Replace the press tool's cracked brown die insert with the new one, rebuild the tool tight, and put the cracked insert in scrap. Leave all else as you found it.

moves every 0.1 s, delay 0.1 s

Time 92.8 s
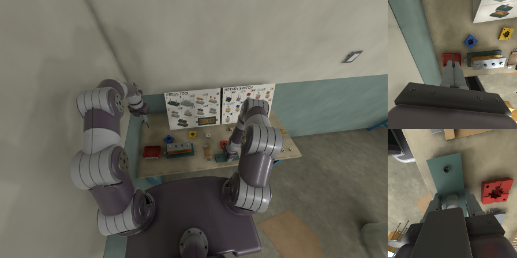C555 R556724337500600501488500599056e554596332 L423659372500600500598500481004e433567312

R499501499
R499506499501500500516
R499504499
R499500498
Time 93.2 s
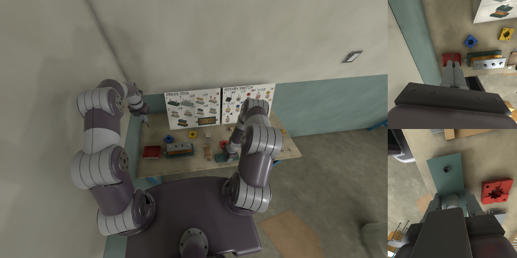C555 R556724337500600501488499599072e554597333 L423659372500600500598500481004e433567313

hold
R500497498
hold
hold
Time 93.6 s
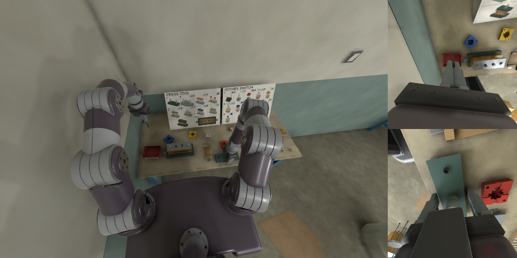C555 R556724336500600501488499599072e554596332 L423659372500600500598500481004e433567312

hold
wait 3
R499499499
hold
R499499499
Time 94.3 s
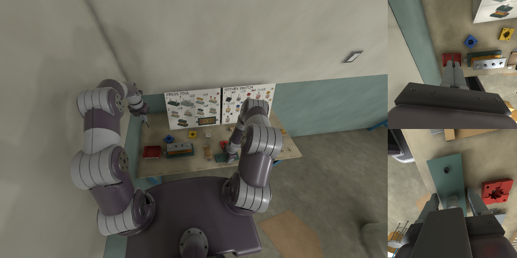C555 R555724336500600501488499599072e554596332 L423659372500600500598500481004e433567312

hold
hold
R500486499500500500503
R500471499
R500457498
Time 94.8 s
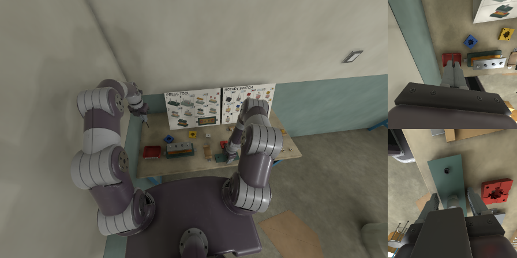C556 R555720336500600501488499599075e554591330 L423659372500600500598500481004e433567312

R499450498
R497450498
R493456499
R481471501
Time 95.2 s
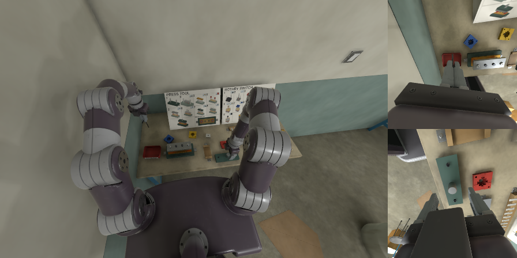C555 R555700337501600502488498599075e551572323 L423659372500600500598500481004e433567312

R468485504
R455494506
R447498507
R444499506
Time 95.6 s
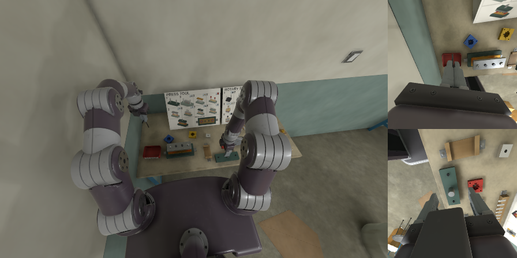C555 R540694339501600501488499599075e537569322 L423659372500600500598500481004e433567312

R443499506
R443499506
R444499506
R444499506
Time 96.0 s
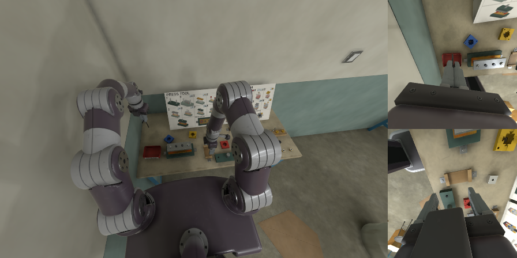C555 R517694343501600501488499599075e520570321 L423659372500600500598500481004e434567312

R444500506
R444500507
R444500506499500502500
R445499506
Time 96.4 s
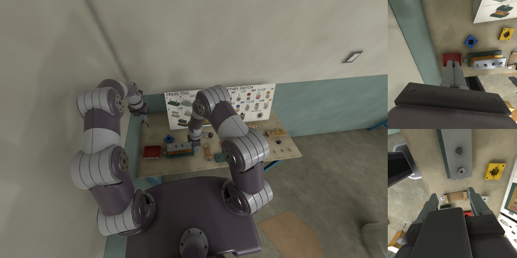C555 R491695347501600501488499599075e506574319 L423659372500600500598500481004e434567312

R447501506
R459510505
R472521503
R486527501
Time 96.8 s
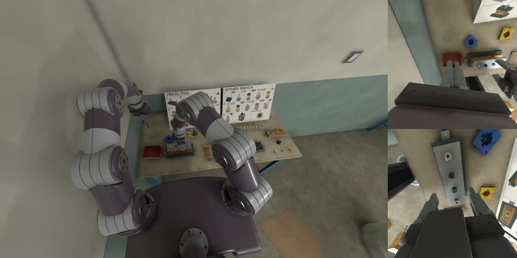C555 R474698350501600500488500599075e496583319 L423659372500600500598500481004e434567312

R495527500
R500517499
hold
R501500499
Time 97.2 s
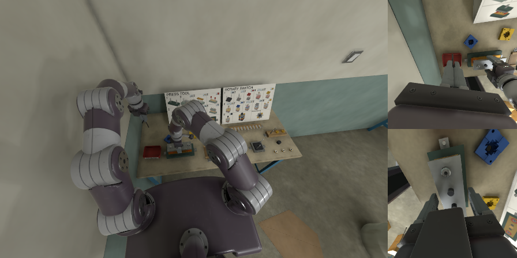C556 R472707350500600500488500599075e494589321 L423659372500600500598500481004e434567312

hold
hold
hold
R502499499500500500460
R502499499500500500460
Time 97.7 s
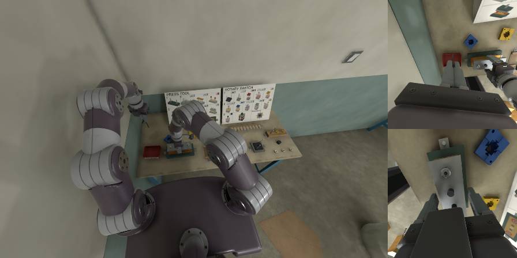C555 R472707350500600500488500599075e494589321 L423659372500600500598500481004e434567312

R501499499500500500460
R501499499500500500490
R501499499500500500490
R501499499500500500490
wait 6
R502499499
hold
hold
R502490499
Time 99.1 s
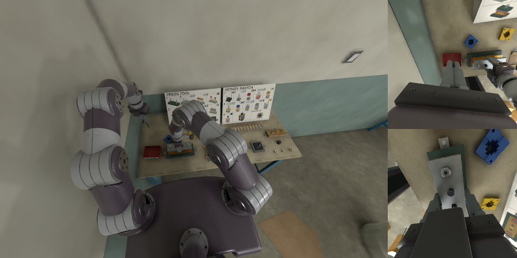C555 R472707350500600500488500599056e495589321 L423659372500600500598500481004e434567312

R502481499
R502473499
R502472499
R502481499
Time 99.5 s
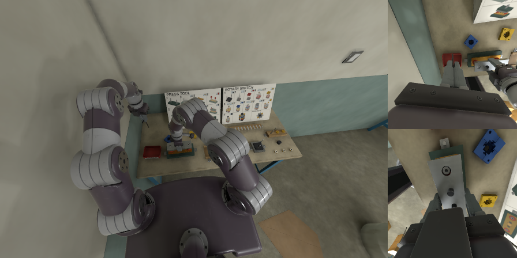C556 R472700349500600500488500599056e496583318 L423659371500600500598500481004e434567311

R501486500
hold
hold
hold
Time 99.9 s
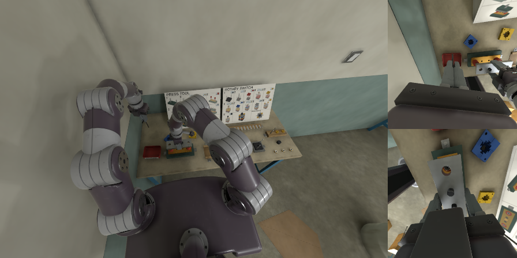C556 R472697350500600500488500599056e496581318 L423659372500600500598500481004e434567312

hold
hold
R501483499
R500471498
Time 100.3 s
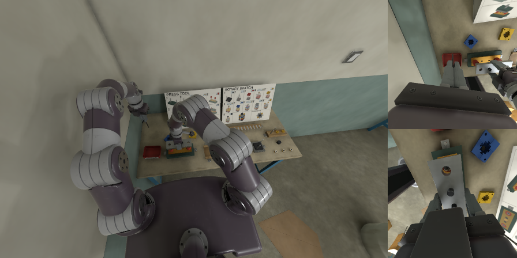C556 R472695349500600500488500599056e497580318 L423659371500600500598500481004e434567311

R496466493
R491471486
R482481474
R473490464
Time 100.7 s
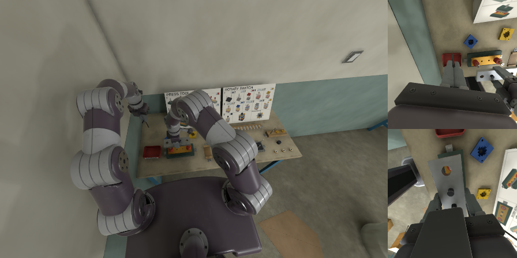C556 R468685344500600500488500599056e496572312 L423659371500600500598500481004e434567311

R467495457
R465496455
R468498456
R472502461
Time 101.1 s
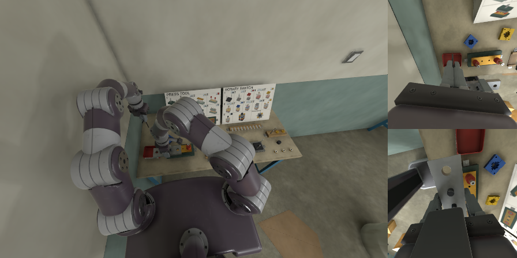C555 R454685327500600501488499599056e488571302 L423659372500600500598500481004e434567312

R480514472
R488527483
R495540492
R499547498
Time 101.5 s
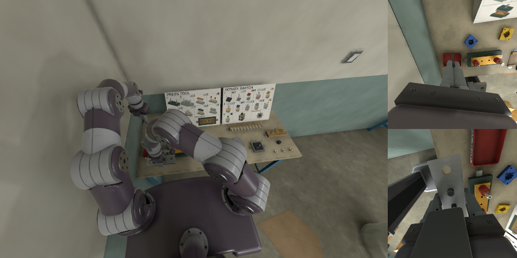C555 R447697319500600500488500599056e480581299 L423659372500600500598500481004e434567312

R502546499
R502539499
R501528499
R501519499
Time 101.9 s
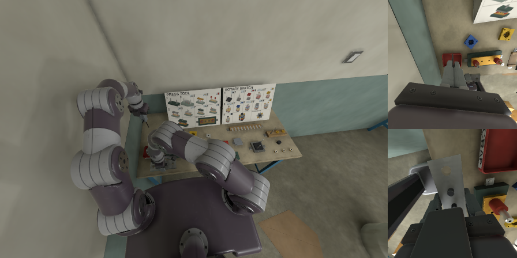C556 R447716319500600500488500599056e476596302 L423659372500600500598500481004e434567312

R501515499
R502515499
R501515499
R501513500
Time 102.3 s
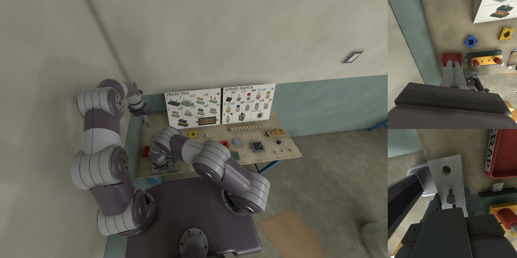C555 R447724319500600500488500599056e474604302 L423659372500600500598500481004e434567312

R501507499
hold
hold
hold
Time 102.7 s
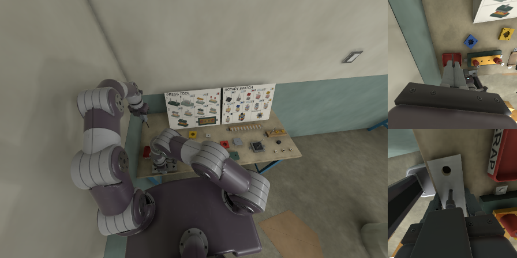C555 R447725319500600500488500599056e474605303 L423660372500600500598500481004e434567312

R502502499500500500516
R502500499
hold
hold
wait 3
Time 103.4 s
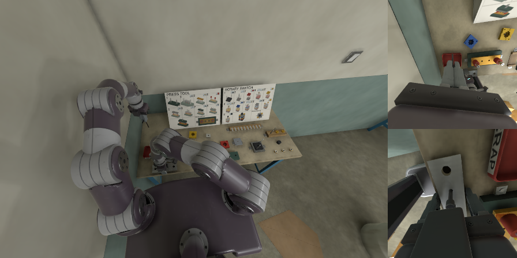C555 R447726319500600500488500599072e474605303 L423659372500600500598500481004e434567312

hold
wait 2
R501486499501500500503
R501470499
R501456499500500500500
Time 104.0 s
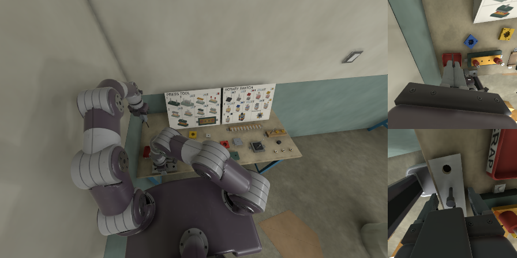C555 R447720319500600501488499599075e475600302 L423659372500600500598500481004e434567312

R501448499
R502446500
R505452503
R512467513
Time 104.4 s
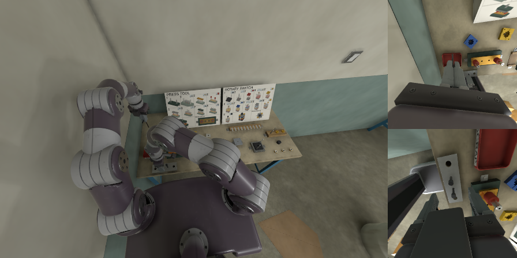C555 R447699320499600501488499599075e480582300 L423659372500600500598500481004e434567312

R520482523
R528492534
R534497541
R537499544
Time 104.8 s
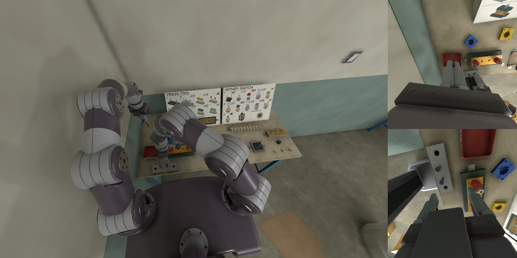C555 R458694333499600500488500599075e488578308 L423659372500600500598500481004e434567312

R537501543
R531507535
R523517527
R513532515
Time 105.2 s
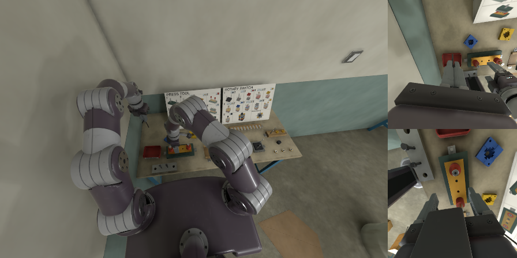C555 R470698348500600500488500599075e495582318 L423659372500600500598500481004e434567312

R506544506
R502543501
R501535499
R501519499
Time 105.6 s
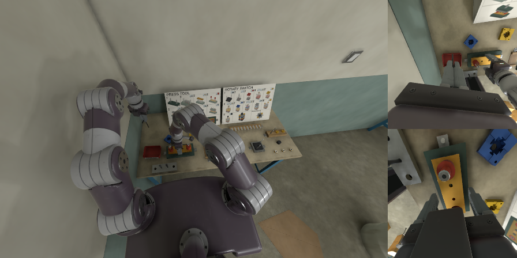C556 R472715350500600500488500599075e493596322 L423659372500600500598500481004e434567312

hold
hold
hold
R500500499500500500460
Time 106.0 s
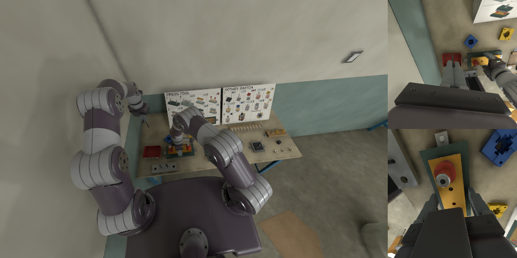C555 R472717350500600500488500599075e493598323 L423659372500600500598500481004e434567312

R501500499500500500460
R501499499500500500460
R501499499500500500490
R501499499500500500490
R501499499500500500490
hold
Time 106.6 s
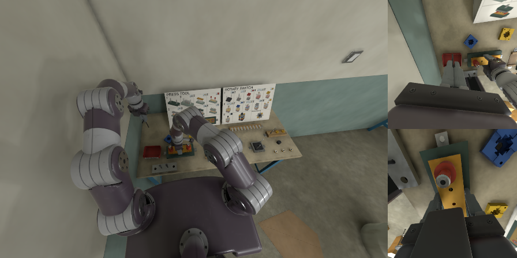C555 R472717350500600500488500599056e493598322 L423659372500600500598500481004e434567312

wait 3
R501490499
R501481499
R501474499
R501472499
R501469499
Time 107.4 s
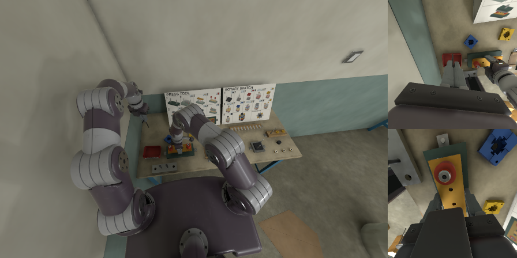C556 R472710349500600500488500599056e494591321 L423659371500600500598500481004e434567311

R501470499
R501473499
R501477499
R501485499
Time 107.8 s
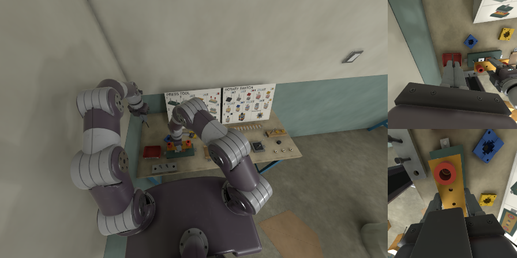C556 R472698350500600500488500599056e496582318 L423659372500600500598500481004e434567312

R501493499
hold
hold
R502497498
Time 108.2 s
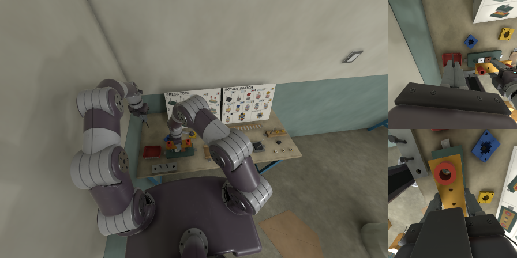C556 R472697350500600500488500599056e496581318 L423659372500600500598500481004e434567312

R503497496
R505496493
R506496491
R508497489
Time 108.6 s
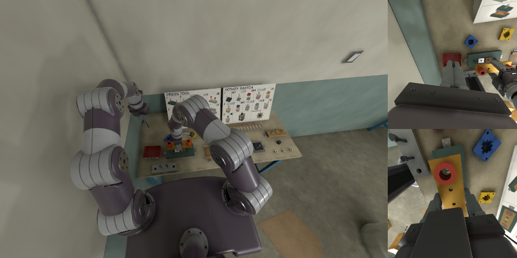C556 R474697347500600500488500599056e497580317 L423659372500600500598500481004e434567312

R510497487
R512497484e501492499 Le500503501
R513497483
R514498482
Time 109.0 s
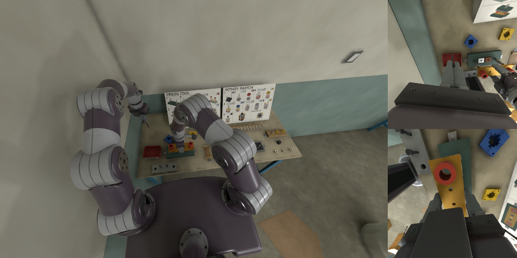C556 R477697342500600500488500599056e497577316 L423660372500600500598500481004e434567312

R514497481
R514497481
R514497481
R514497481
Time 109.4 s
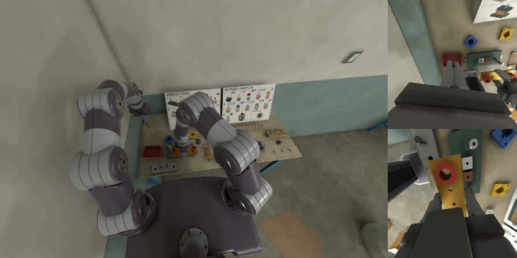C556 R483697335500600500488500599056e499574314 L423660372500600500598500481004e434567312

R513497483
R512498485
R510498486
R509500488
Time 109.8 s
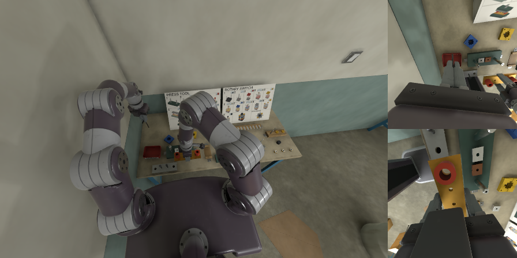C555 R488698328500600500488500599056e500573312 L423660372500600500598500481004e434568312

R506502491
R505504493
R504505495
R503506497
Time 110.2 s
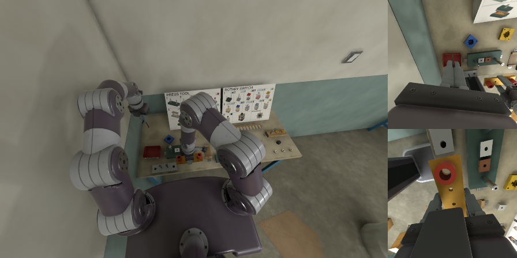C555 R490700325500600500488500599056e500574312 L423660372500600500598500481004e434568312

R501506498
R501504498
R501504499
R501510499
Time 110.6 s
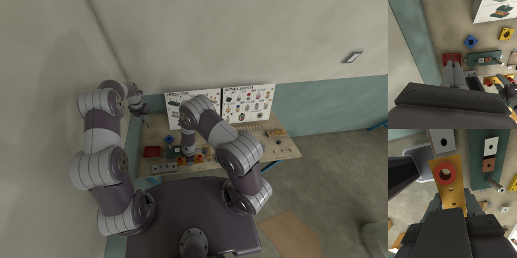C555 R490703324500600500488500599056e499577313 L423660372500600500598500481004e434568312

R501519499
R500527499
R501531499
R501530499
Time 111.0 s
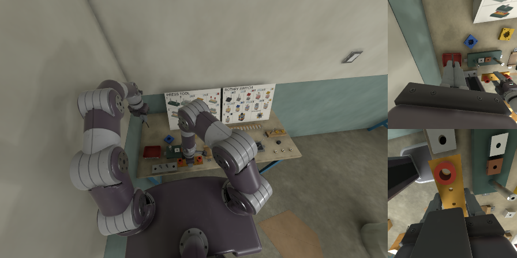C555 R490716324500600500488500599056e496589317 L423660372500600500598500481004e434568312

R501525499
R501516499
R501508499
R500504500
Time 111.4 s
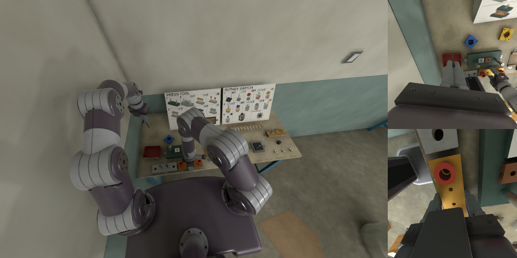C556 R490725324500600500488500599056e494598319 L423660372500600500598500481004e434567312

R501503499
hold
R501500499
hold
